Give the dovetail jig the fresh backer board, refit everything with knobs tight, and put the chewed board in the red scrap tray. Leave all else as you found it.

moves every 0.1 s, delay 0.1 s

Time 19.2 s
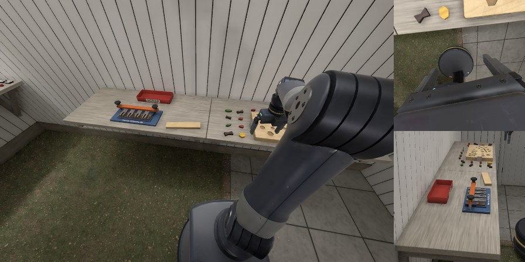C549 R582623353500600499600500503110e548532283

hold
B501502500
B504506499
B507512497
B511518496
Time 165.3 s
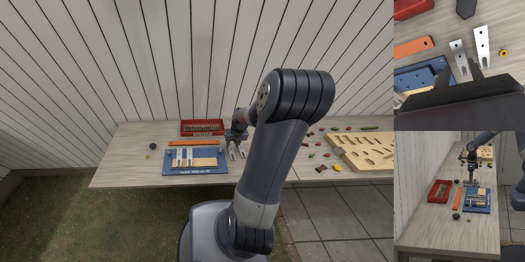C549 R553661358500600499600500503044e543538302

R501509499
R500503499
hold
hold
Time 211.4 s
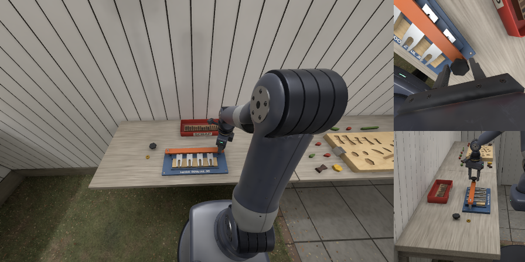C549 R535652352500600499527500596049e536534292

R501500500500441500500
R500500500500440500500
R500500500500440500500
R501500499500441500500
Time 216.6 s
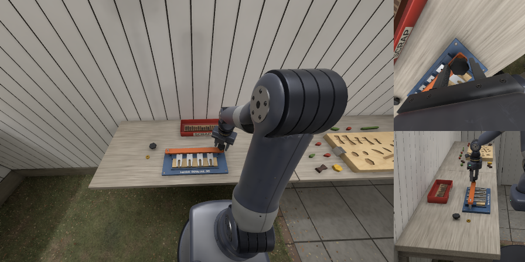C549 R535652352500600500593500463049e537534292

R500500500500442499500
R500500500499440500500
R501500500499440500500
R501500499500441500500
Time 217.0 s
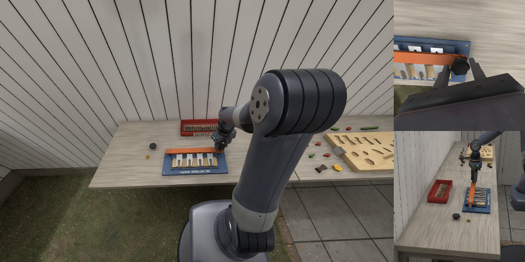C549 R535652352500600499588500548049e537534292

R501500499500440500500
R500499499500441500500
R500499500500440500500
R500500500500440500500
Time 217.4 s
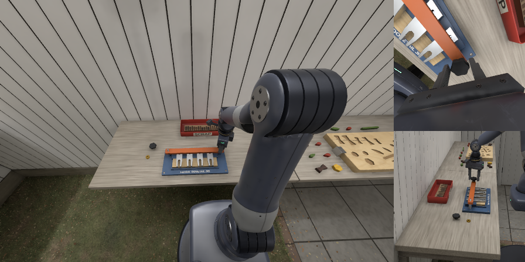C549 R535652352500600499517501599049e537534292

R501500500500442500500
R501499499500441500500
R501499499500441500500
R500500500500441500500
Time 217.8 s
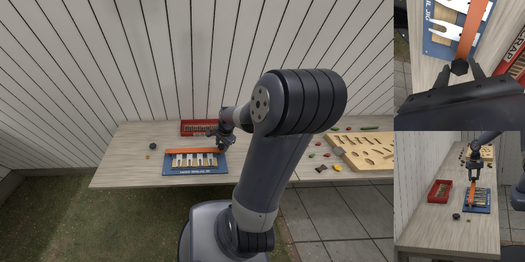C549 R535652352500600499434501575049e537534292

R500500500500445500460
R500500500500464500460
R501500499500490500460
R500500500501522500490
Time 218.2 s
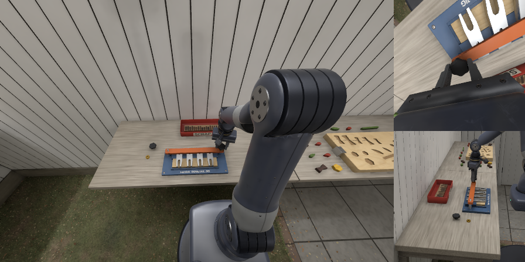C549 R535652352501600499402501521039e536534292

R500500500501547500490
R500500500501558500490
R500500500501559500500
R500500500501560500500
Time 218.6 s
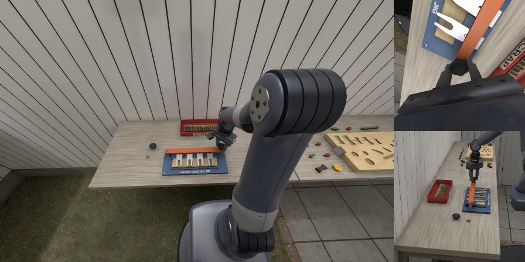C549 R535652352500600499437501578038e537534292

R500500499501560500500
R500500499501560500500
R500500499501561500500
R500500499501559500500
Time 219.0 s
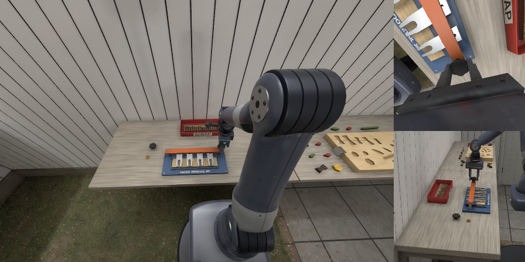C549 R535652352500600499522501598038e536534292

R500500499501559500500
R500500498501560500500
R500500498501560499500
R500500498501560499500
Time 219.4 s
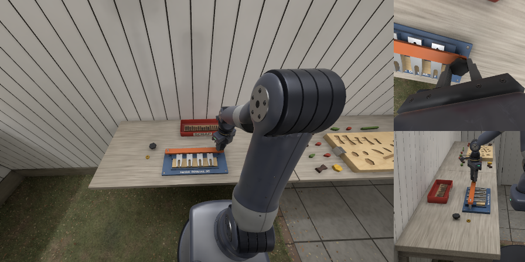C549 R535652352500600499590501544038e537534292

R500500498501560499500
R500500498500559499500
R499500498500559499500
R499500498500560499500
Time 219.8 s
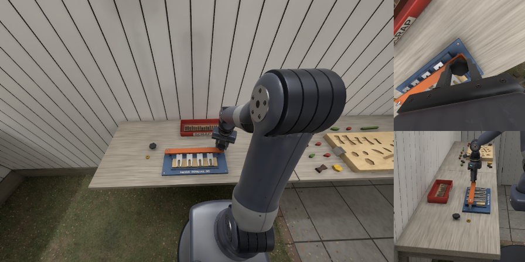C549 R535652352500600499591500458038e537534292

R499500498500560499500
R499500498500561500500
R499500498500560500500
R499500498500560500500
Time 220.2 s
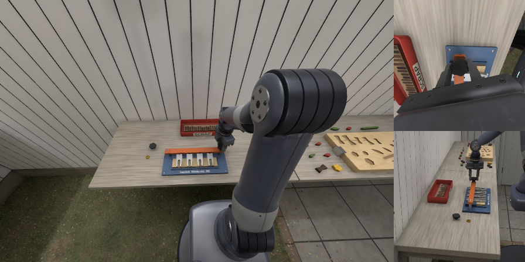C549 R535653352500600500523500403038e537534292

R498500499500559500500
R498500499500560500500
R498500499500559500500
R499500499500560500500
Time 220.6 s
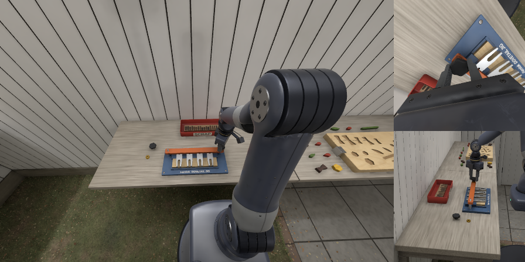C549 R535653352500600500438500421038e536534292

R499500499500555500500
R499500500500534500500
R499500500500513500500
hold
